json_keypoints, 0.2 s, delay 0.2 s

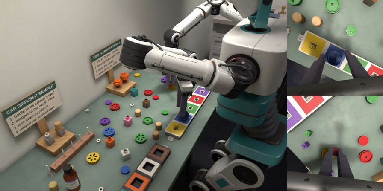R 442 -39 865, 1 0 -100, 63 78 1, 13. L 275 142 872, 4 3 -100, 65 -76 0, 59. Base. Camera -109 881 1538, 51 -64 -58, -80 -60 -5
{"right": {"points": [440.6, -38.6, 985.5, 431.8, -51.3, 865.4, 452.2, -25.8, 865.6]}, "left": {"points": [270.3, 138.1, 992.2, 300.3, 111.7, 872.3, 248.8, 171.5, 872.3]}, "base": [0.0, 0.0, 0.000]}

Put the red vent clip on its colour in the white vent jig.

{"right": {"points": [388.9, -35.1, 984.4, 377.8, -43.8, 864.4, 400.9, -26.6, 864.5]}, "left": {"points": [313.6, 170.9, 993.4, 334.2, 134.5, 873.4, 300.4, 211.3, 873.6]}, "base": [0.1, 0.1, 0.000]}
